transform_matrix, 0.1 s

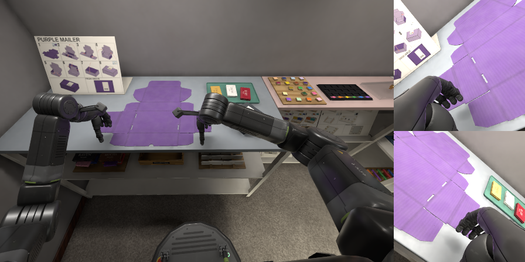R 495 -58 853, -11 4 -99, 99 -2 -11, 73, tips 15 -9 124, 21 78 125, 4 81 125, -12 79 122, -27 83 111. L 536 341 856, -11 0 -99, -99 -2 11, 73, tips 15 8 124, 21 -78 125, 4 -81 125, -12 -79 122, -27 -83 111. Base. Head -5 47. Camera 108 -5 1339, 63 -6 -78, -8 -100 1
right matrix: 0.020 0.994 -0.110 0.495 0.999 -0.015 0.041 -0.058 0.039 -0.111 -0.993 0.853; gripper: 0.073; thumb: 0.015 -0.009 0.124; index: 0.021 0.078 0.125; middle: 0.004 0.081 0.125; ring: -0.012 0.079 0.122; little: -0.027 0.083 0.111
left matrix: 0.016 -0.994 -0.106 0.536 -1.000 -0.016 0.000 0.341 -0.002 0.106 -0.994 0.856; gripper: 0.073; thumb: 0.015 0.008 0.124; index: 0.021 -0.078 0.125; middle: 0.004 -0.081 0.125; ring: -0.012 -0.079 0.122; little: -0.027 -0.083 0.111
base: 0.000 0.000 0.000
head: -0.082 0.813

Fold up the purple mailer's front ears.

right matrix: 0.020 0.992 -0.123 0.501 0.999 -0.015 0.046 -0.051 0.044 -0.124 -0.991 0.845; gripper: 0.069; thumb: 0.015 -0.008 0.124; index: 0.021 0.073 0.125; middle: 0.004 0.076 0.125; ring: -0.012 0.074 0.122; little: -0.027 0.077 0.109
left matrix: 0.016 -0.992 -0.122 0.535 -1.000 -0.017 0.001 0.356 -0.003 0.121 -0.993 0.847; gripper: 0.069; index: 0.021 -0.073 0.125; middle: 0.004 -0.076 0.125; ring: -0.012 -0.074 0.122; little: -0.027 -0.077 0.109
